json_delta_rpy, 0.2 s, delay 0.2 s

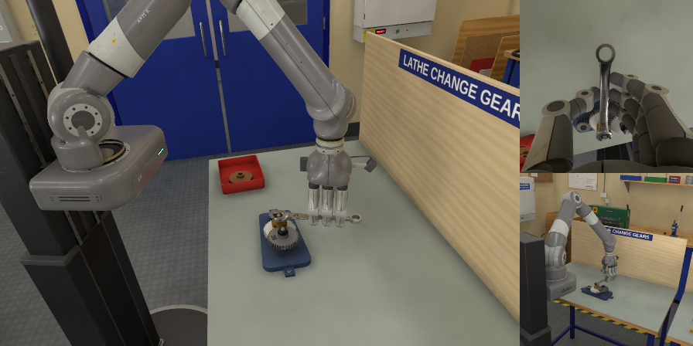R 578 40 86, -2 -7 -100, -8 -99 7, 12, tips 0 -22 175, 30 13 177, 0 13 177, -30 14 177. Base. Camera 543 -642 619, -15 85 -51, 99 12 -9

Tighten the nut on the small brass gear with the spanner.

{"arm": {"position": {"x": -1.7, "y": -7.2, "z": -0.5}, "rotation": {"roll": 0.0, "pitch": -0.1, "yaw": -2.6}, "grip": 0.00}}
